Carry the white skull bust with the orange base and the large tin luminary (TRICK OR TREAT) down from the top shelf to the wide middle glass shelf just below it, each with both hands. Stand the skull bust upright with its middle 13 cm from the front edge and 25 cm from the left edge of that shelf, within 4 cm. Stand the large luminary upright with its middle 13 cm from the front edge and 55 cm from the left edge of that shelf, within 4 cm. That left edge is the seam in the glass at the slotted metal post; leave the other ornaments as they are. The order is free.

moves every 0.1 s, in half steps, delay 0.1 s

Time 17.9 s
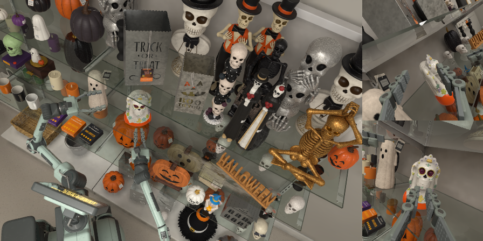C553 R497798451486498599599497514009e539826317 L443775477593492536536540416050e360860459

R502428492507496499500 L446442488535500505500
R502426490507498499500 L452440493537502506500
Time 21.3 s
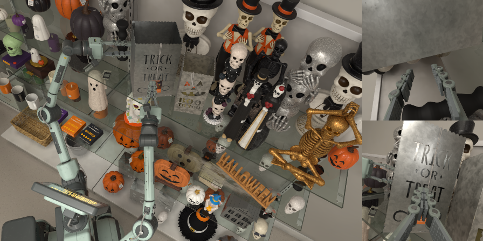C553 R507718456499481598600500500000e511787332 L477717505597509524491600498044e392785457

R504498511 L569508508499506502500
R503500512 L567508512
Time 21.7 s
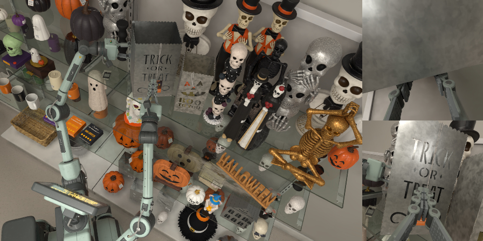C553 R508718458501483598600500499000e509786335 L493718506598511518489599498044e402782459

R499498506 L537504506
L525502503
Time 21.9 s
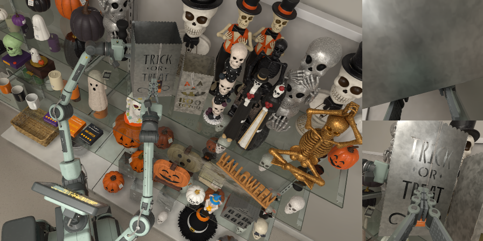C553 R508718459501483598600500499000e508786336 L499719507598511519489599498044e406781459

R499498506 L513500495
R500498509 L505500485
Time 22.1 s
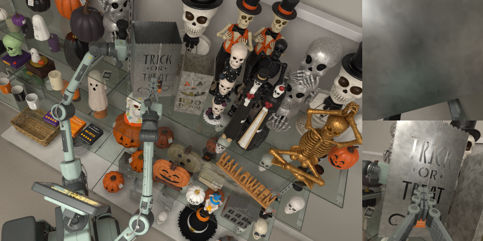C553 R508718460501483598600500499000e507786337 L502719507598511519490599498044e407781459

R498500514 L501500474
R496500518 L503500470
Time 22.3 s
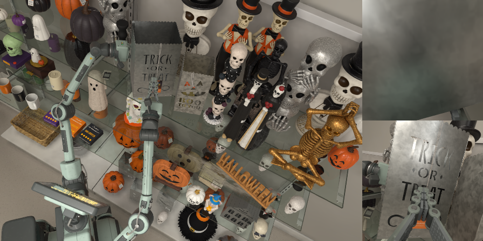C553 R508718461501482598600500499000e506786339 L503719505598510519490599498044e405781459

R499500517 L504500473
R497500516 L505500467
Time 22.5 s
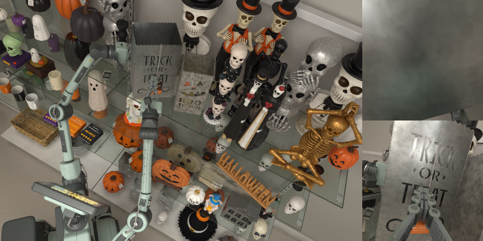C553 R508718462501483598600500499000e506786339 L503719504598510520490599498044e405781458

R492502521500500500500 L504500462
R491502524 L505498461
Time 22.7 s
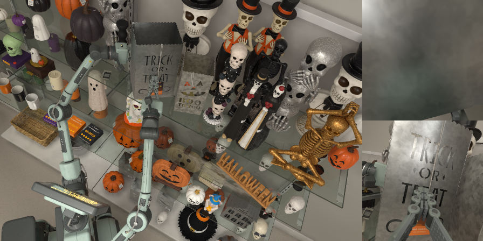C553 R508717462502483599600500498000e505786340 L503719503597510522491600496044e403781458

R487498523 L504492458
R484492519 L504484453
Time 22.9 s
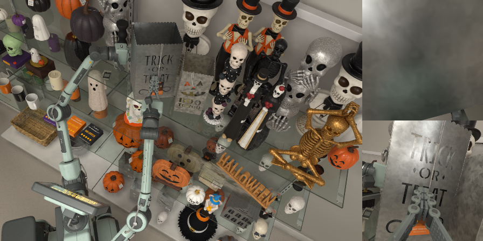C553 R509717462502483599600500498000e505786340 L503719503597510523491600496044e403781458

R481482513 L500474449
R477480511 L496470447
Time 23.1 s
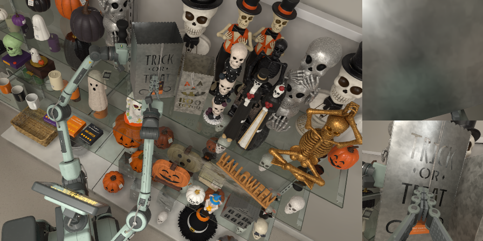C553 R509716461502484599600500498000e504785339 L503719503597510523491599495044e403781457

R479490517 L500480453
L505490461
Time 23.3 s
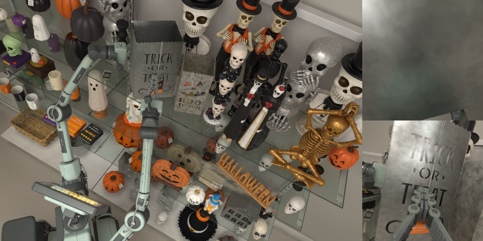C553 R508713460502484599600500498000e503784339 L502716501597510523491599494044e404779456

hold
hold
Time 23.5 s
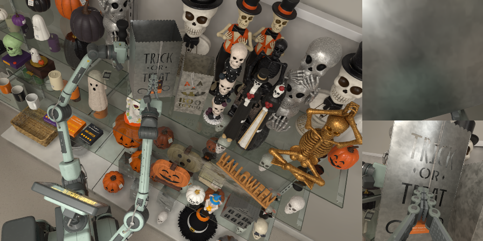C553 R507713459502484599600500498000e502783339 L502716501597510522491599494044e404779455

L504492460
hold
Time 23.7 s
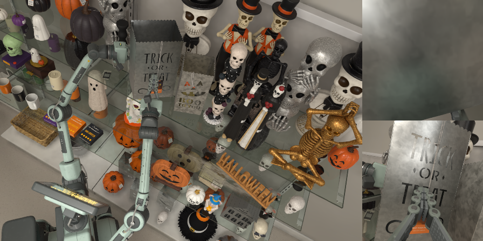C553 R508713459502484599600500498000e502783339 L502716501597510522491599494044e404779455

hold
R482504516 L501492452
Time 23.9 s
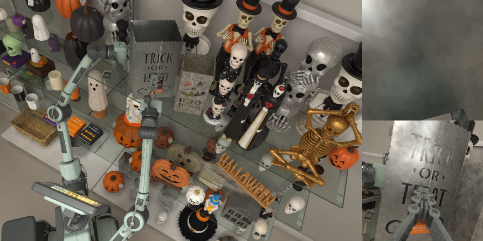C553 R507713459502484599600500498000e502783339 L501716501597510522491599494044e404779455

R475502501 L494492438
R466500482 L486490418
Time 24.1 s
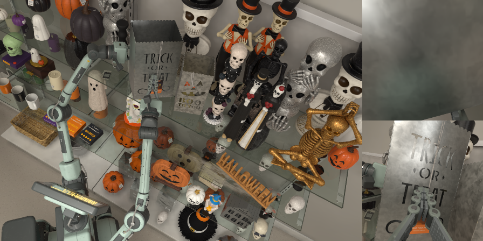C553 R507713458502484599600500498000e504783336 L501716499597510522491599494044e402779455

R460498468 L481488405
R456498453 L475488389508512502500
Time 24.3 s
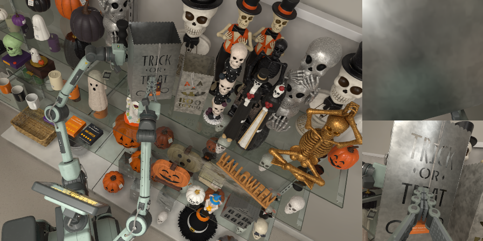C553 R505712454502483599600500498000e506782333 L499715496597510522491599494044e400779454

R453500440501496498500 L472490376
R456500433 L473492370
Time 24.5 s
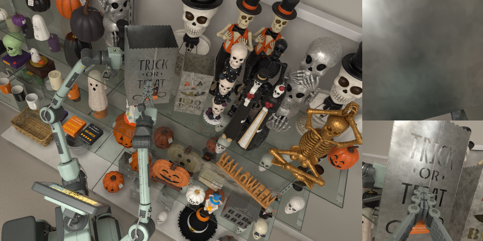C553 R502712446502483599600500498000e509781325 L496715488597510522491599495044e395780452

R461500433500496500500 L478492368e464500479
R467502434500494500500 L484494369e478500485
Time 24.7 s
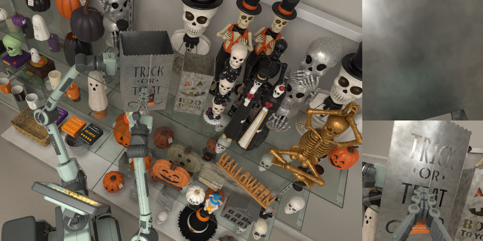C553 R498711433502483599600500498000e513779310 L492714475597510521491599495044e388780449

R473502434 L489496369507508503500e487498490
R481504433500494500500 L494498367e494494489
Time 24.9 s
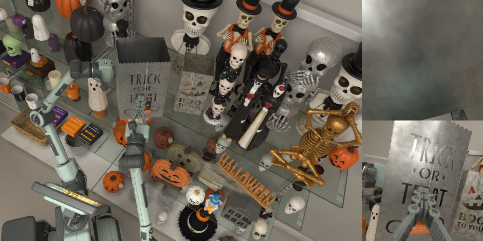C553 R496711425501483599600500499000e514780306 L491714467597510521491599495044e387780448

R488508432500494500500 L500502368e498492486
R494520438500494500500 L508514371506506501500e500494491
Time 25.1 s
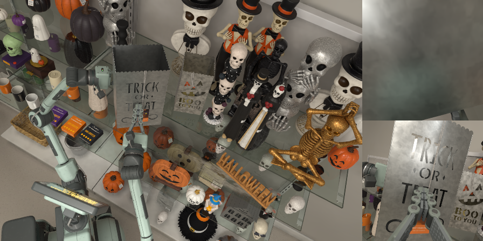C553 R495711415500484599600500500000e516781298 L489714456597510521490599495044e386780447

R501536445500494500500 L513530378e494498493
R505560465498494499500 L521554399
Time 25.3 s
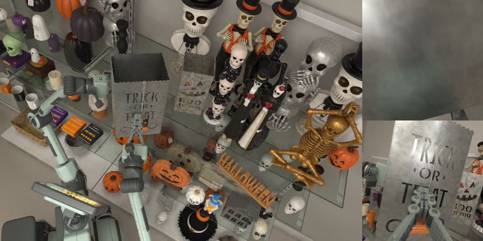C553 R496713401498483599600500502000e521787286 L490716443597510522491599495044e385780446

R511580485 L526574422508510502500
R516590508 L531584444
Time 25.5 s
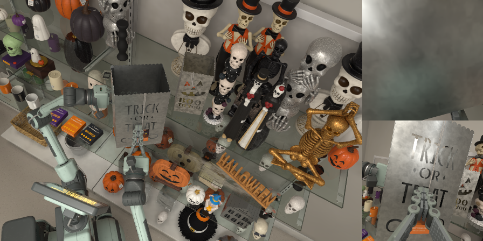C553 R498720394497484599600499503000e524793279 L492723436597510521491599495044e382783448

R519594520 L535588454505510503500
R525594518 L539590454505510503500
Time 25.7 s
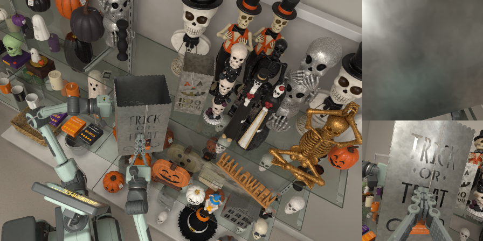C553 R500728393497484599600499503000e526797276 L495730434597510520491599496044e381784449

R528590515497498501500 L544588450505510503500
R533588509497500501500e514546471 L548584445505510503500
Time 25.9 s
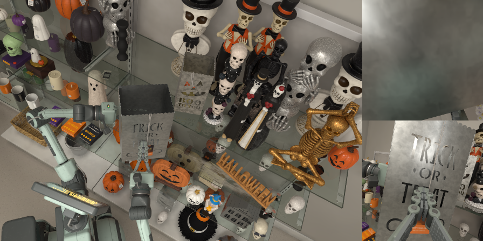C553 R505740391497485599600499503000e529807269 L500743432598510519491599496044e380788452

R534584507 L550580442505510503500
R536582504500502500500 L550578440505510503500
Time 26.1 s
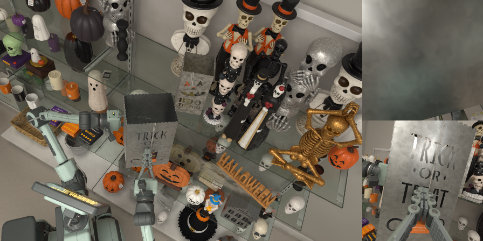C553 R509747389498485599600500502000e529810266 L504750431598510518491599496044e380789453

R536582504500502500500 L550578440505510503500
R537582506500502500500 L550578442506510501500e520478490
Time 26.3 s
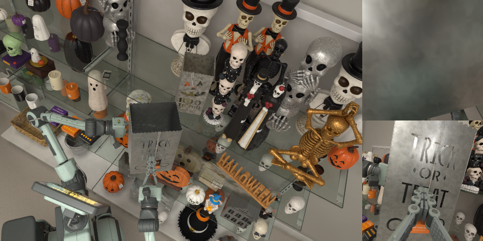C553 R515758385500486599600500500000e529820257 L511761427598510516490599496044e381787452

R534584507500502500500 L549580443506510501500e538484509
R533586509500502500500 L545582446505510503500e541482511
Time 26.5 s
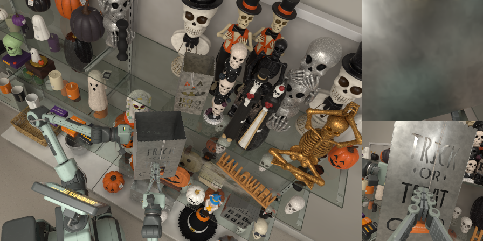C553 R519764383501486599600499499000e529824255 L515767425598510515491599496044e382786452

R532586513499502502500 L544582448505512503500
R530586512499504502500 L544584450
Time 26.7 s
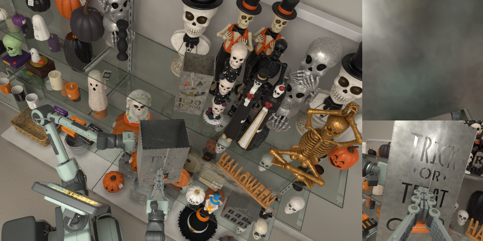C553 R523774381503487599600499497000e528830250 L521776422598510514490599496044e387785454

R529586514500504500500 L541584451506510501500
R523576517500502500500 L533574454506510501500
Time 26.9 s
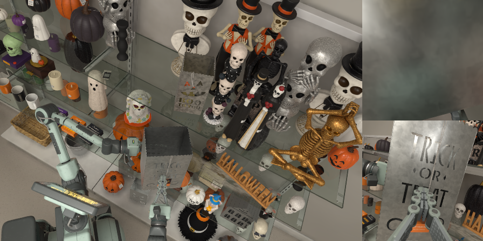C553 R529785378506488599600500494000e524838244 L527788420599510513490599497044e394783456

R517562521500500500500 L527562457504510502500
R509544522e504512502 L517544459504510502500
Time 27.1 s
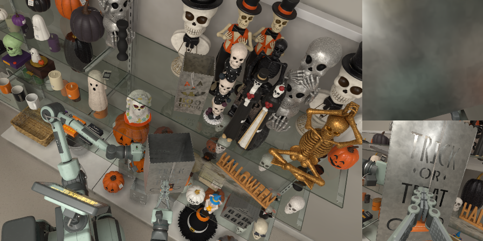C553 R532793377508488599600499492000e522841241 L530796419599510512491600497044e400782458

R504532524502498501500e507504508 L512530461
R499516526e514500518 L504514462
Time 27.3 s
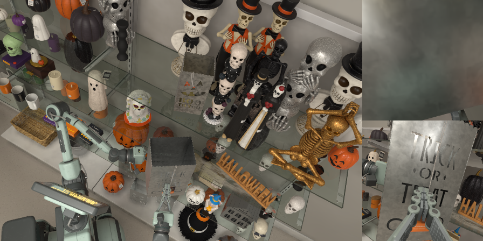C553 R533797377508489599600499492000e521842240 L532800418599510512491600497044e402783459

Re518500522
hold
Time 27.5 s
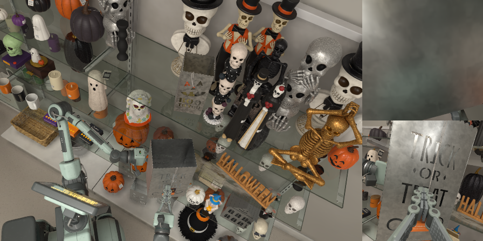C553 R534799377509489599600499491000e521842239 L533802418599510511490599497044e403783459

hold
R499500539 L503498475
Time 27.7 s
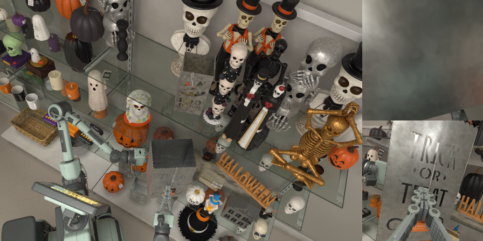C553 R534799376509489599600499491000e521843239 L533802418599510511490599497044e403783459

R506502549504494500500 L506498487506504501500
R514504564504490502500 L513500501506502501500
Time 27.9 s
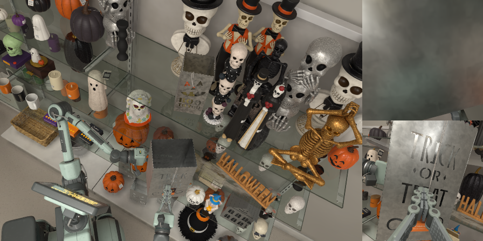C553 R535799377509489599600499491000e522842240 L533801419599510511490599497044e403783460

R521502574502490501500 L519500511506500501500
R528500591502490501500 L525498527504498500500
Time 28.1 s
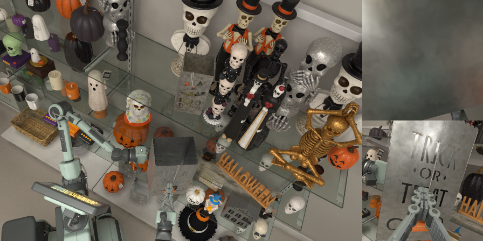C553 R537799381507489599600499493000e525844244 L535802422599511514490599498044e404783460

R532498601504488502500 L526498539504496500500
R533500608502488501500 L528498544504496500500
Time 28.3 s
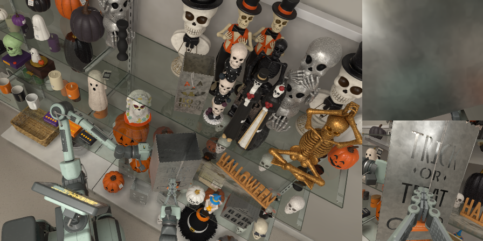C553 R541799387504489599600499496000e530846252 L538802429598511517489599498044e405785462

R531500608502490501500 L530498545504498500500
R527498608504492502500 L530498545504500500500
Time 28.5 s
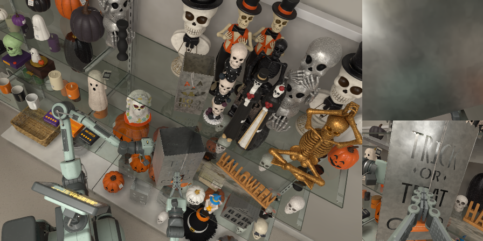C553 R546799396500490599600500500000e535848262 L541802437597511521489599497044e406786464

R524498609504492502500 L527498546503500499500e514506509
R524498609502492501500 L527498546504500500500
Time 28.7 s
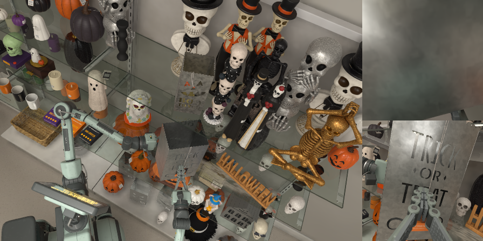C553 R551799405498490599600500502000e539850272 L544802446597511524489599497044e407788465

R522500608503494499500 L529496547504500500500
R520500609503494499500 L529496547505502498500
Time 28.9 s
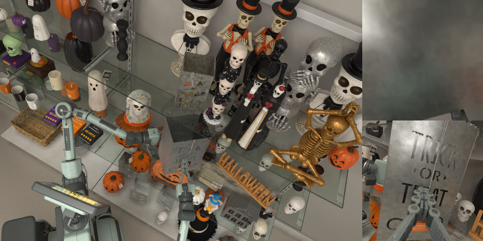C553 R555799414495490599600500505000e541851283 L547802455596511527489599496044e408789466

R515500609502494501500 L527496546505502498500
R510498600 L523496540504504500500
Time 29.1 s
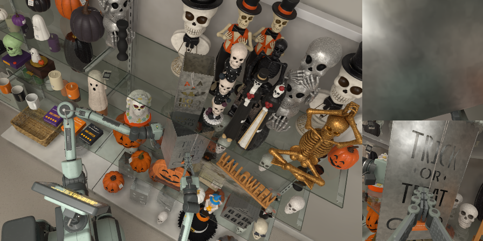C553 R559800423493490599600499507000e542851293 L550802463595511529490599496044e410790468

R504498586504496502500 L520496527503506499500
R498496570 L515496509503506499500
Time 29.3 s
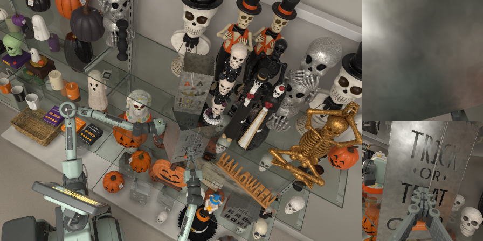C553 R563800433492490599600500508000e542851306 L553802473594511531489599496044e412792470

R495500557 L511498496504506500500
R489504543503498499500 L508502484
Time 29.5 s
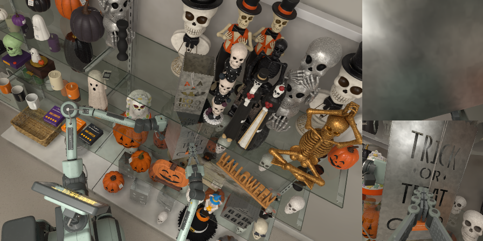C553 R564800437491490599600500509000e541850310 L554802478594511532490599496044e413792470

R486510535 L507508477
R483512532 L506510472
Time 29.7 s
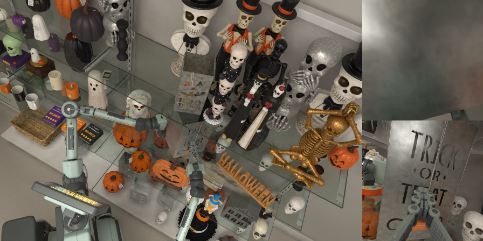C553 R565801439491490599600500509000e541851311 L555803479594511533490599496044e413793471

R483508527 L506506469
hold
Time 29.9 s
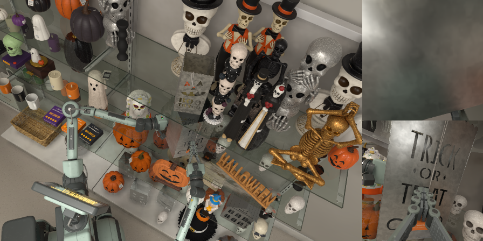C553 R565802439491490599600500509000e541852311 L555804480594510533490599497044e413794472

L505502467
hold
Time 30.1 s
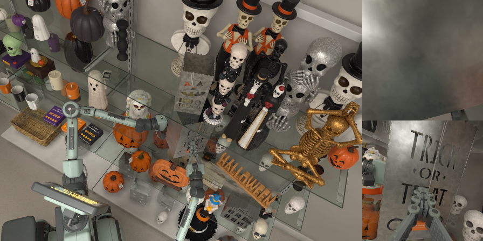C553 R565802439491490599600500509000e541852311 L555804479594510533491600497044e413795472

hold
R487502514 L501502483e494492493
R491502500 L497502496
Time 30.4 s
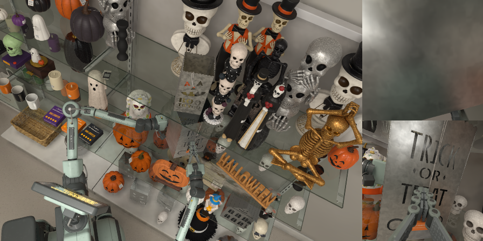C553 R565802439491490599600500509000e541852311 L555804479594510532491600497044e413795472

R501502485 L493502510
R507502470500500500535 L488502521502504501535
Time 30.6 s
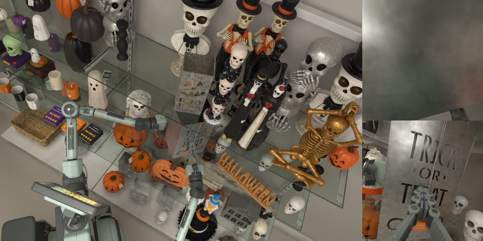C553 R564802438490489599600500510000e541853311 L554804479595510530490599498044e412795472

R504500458 L473498511
R497500454500500500540 L453498491500500500540
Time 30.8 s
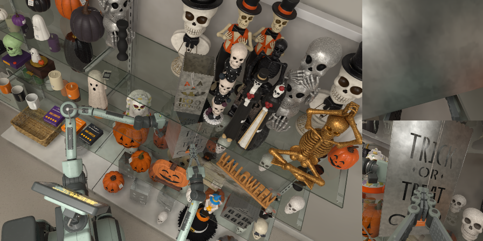C553 R565803433491489599600500509000e542854306 L551805481595510529490599498044e408797472

R491500445500498500540 L432498479500500500540
R489498435500498500540 L419500475499500502540e420512482
